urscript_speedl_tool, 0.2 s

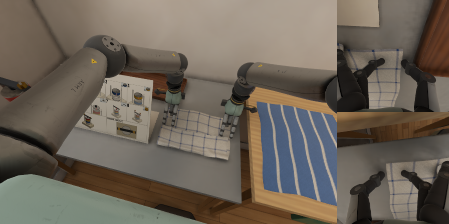R 298 665 457, 0 100 1, -28 1 -96, 37, tips 0 -28 145, 23 102 130, 0 27 147, -23 103 129. L 27 667 525, 1 100 0, 28 0 96, 37, tips 0 28 145, 23 -103 129, 0 -26 147, -23 -103 129. Base. Camera 685, 0 80 60, 100 0 0

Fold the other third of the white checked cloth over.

speedl(in_tool([0.000, 0.001, 0.015, -0.01, 0.00, 0.00]), a=5) # right
rq_move(180) # right
set_thumb([0.000, 0.000, 0.000]) # right
set_index([0.000, 0.000, 0.000]) # right
set_middle([0.000, 0.000, 0.000]) # right
set_ring([0.000, 0.000, 0.000]) # right
speedl(in_tool([0.001, -0.003, 0.002, 0.00, 0.00, 0.00]), a=5) # left
rq_move(179) # left
set_thumb([0.000, 0.000, 0.000]) # left
set_index([0.000, 0.000, 0.000]) # left
set_middle([0.000, 0.000, 0.000]) # left
set_ring([0.000, 0.000, 0.000]) # left
set_base([0.000, 0.000, 0.00])
